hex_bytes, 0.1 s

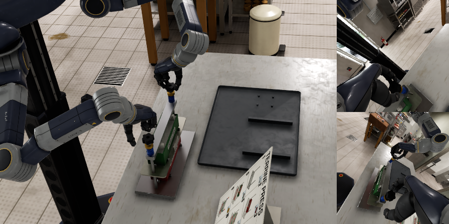R -168 875 959, 0 100 0, 50 -1 87, 54, tips 15 12 124, 24 81 125, 6 81 125, -10 40 66, -21 39 59. L -79 903 1232, -2 100 -1, 84 2 -54, 28, tips 14 -24 124, 25 -66 126, 6 -68 126, -10 -43 56, -22 -42 50. Base. Camera 1151, -6 64 77, 100 10 0

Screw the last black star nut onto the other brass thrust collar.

7DF85780B8058097C26FD8008008008008008008008008008008008008008008008047FF800800800800DD9800800800800800800800800800800800800800800800800800800
